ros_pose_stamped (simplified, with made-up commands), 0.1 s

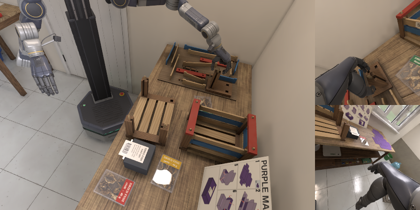R 357 -234 193, 0 0 -100, 100 0 0, 96, tips 15 -12 123, 21 106 124, 4 106 125, -13 107 122, -28 104 102. L 556 617 172, 0 0 -100, -68 -73 0, 49, tips 15 -15 124, 24 -79 125, 7 -79 125, -10 -40 66, -21 -39 59. Base. Camera 1102 -83 826, -54 31 -78, 43 90 6
right_pose: {position: {x: 0.3571, y: -0.2343, z: 0.1935}, orientation: {x: -0.708, y: -0.706, z: 0.001, w: 0.001}}
right_gripper: {position: 0.0960}
right_thumb: {thumb_x: 0.0149, thumb_y: -0.0120, thumb_z: 0.1231}
right_index: {index_x: 0.0211, index_y: 0.1056, index_z: 0.1242}
right_middle: {middle_x: 0.0039, middle_y: 0.1063, middle_z: 0.1253}
right_ring: {ring_x: -0.0125, ring_y: 0.1067, ring_z: 0.1216}
right_little: {little_x: -0.0282, little_y: 0.1044, little_z: 0.1022}
left_pose: {position: {x: 0.5563, y: 0.6166, z: 0.1721}, orientation: {x: 0.931, y: -0.365, z: 0.000, w: 0.000}}
left_gripper: {position: 0.0493}
left_thumb: {thumb_x: 0.0151, thumb_y: -0.0147, thumb_z: 0.1244}
left_index: {index_x: 0.0238, index_y: -0.0788, index_z: 0.1253}
left_middle: {middle_x: 0.0067, middle_y: -0.0793, middle_z: 0.1255}
left_ring: {ring_x: -0.0103, ring_y: -0.0405, ring_z: 0.0663}
left_little: {little_x: -0.0211, little_y: -0.0392, little_z: 0.0594}
base: {forward: 0.0000, left: 0.0000, turn_left: 0.000}

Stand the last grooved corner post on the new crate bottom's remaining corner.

right_pose: {position: {x: 0.3570, y: -0.2343, z: 0.1936}, orientation: {x: -0.708, y: -0.706, z: 0.000, w: 0.001}}
left_pose: {position: {x: 0.5563, y: 0.6173, z: 0.1502}, orientation: {x: 0.931, y: -0.365, z: 0.001, w: 0.000}}
left_gripper: {position: 0.0497}
left_thumb: {thumb_x: 0.0151, thumb_y: -0.0146, thumb_z: 0.1244}
left_index: {index_x: 0.0237, index_y: -0.0784, index_z: 0.1254}
left_middle: {middle_x: 0.0067, middle_y: -0.0789, middle_z: 0.1255}
left_ring: {ring_x: -0.0103, ring_y: -0.0405, ring_z: 0.0660}
left_little: {little_x: -0.0213, little_y: -0.0392, little_z: 0.0593}
